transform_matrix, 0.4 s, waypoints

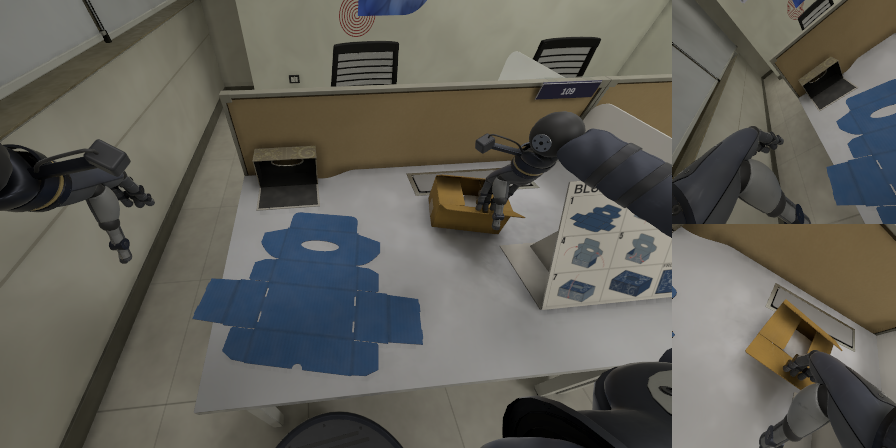R 481 -463 151, -34 14 -93, 86 -35 -37, 90, tips 15 -5 125, 21 99 125, 4 100 125, -12 100 122, -28 100 105. L 471 233 289, 0 0 -100, -100 0 0, 96, tips 15 12 123, 21 -106 124, 4 -106 125, -13 -107 122, -28 -104 102. Base. Head -12 48. Camera 126 -17 606, 65 -14 -74, -21 -98 0
right matrix: 0.380 0.859 -0.343 0.481 0.925 -0.354 0.139 -0.463 -0.002 -0.370 -0.929 0.151; gripper: 0.090; thumb: 0.015 -0.005 0.125; index: 0.021 0.099 0.125; middle: 0.004 0.100 0.125; ring: -0.012 0.100 0.122; little: -0.028 0.100 0.105
left matrix: 0.000 -1.000 0.000 0.471 -1.000 0.000 -0.001 0.233 0.001 0.000 -1.000 0.289; gripper: 0.096; thumb: 0.015 0.012 0.123; index: 0.021 -0.106 0.124; middle: 0.004 -0.106 0.125; ring: -0.013 -0.107 0.122; little: -0.028 -0.104 0.102
base: 0.000 0.000 0.000
head: -0.215 0.837

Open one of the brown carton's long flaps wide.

right matrix: 0.380 0.857 -0.347 0.469 0.925 -0.352 0.143 -0.458 0.001 -0.375 -0.927 0.110; ring: -0.013 0.100 0.122
left matrix: 0.000 -1.000 0.000 0.472 -1.000 0.000 -0.001 0.233 0.001 0.000 -1.000 0.289
head: -0.217 0.837
